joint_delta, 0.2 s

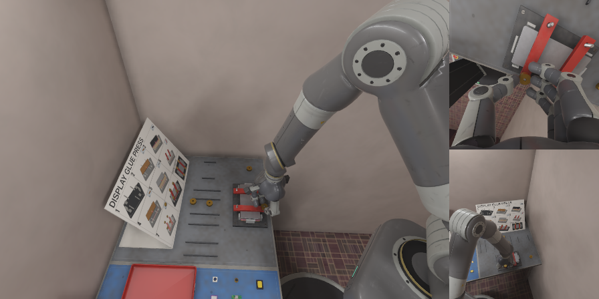R joints -12 38 -17 128 28 22 -13, 466 -29 72, 0 0 -100, 89 -46 0, 21, tips 0 -21 175, 30 17 176, 0 23 178, -30 16 176. Torso joints 842. Base. Camera 274 421 810, 49 -53 -70, -72 -70 3

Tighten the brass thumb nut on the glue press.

R435516430498595530699485t500508497i500501500m500494498r500500500 B500500500
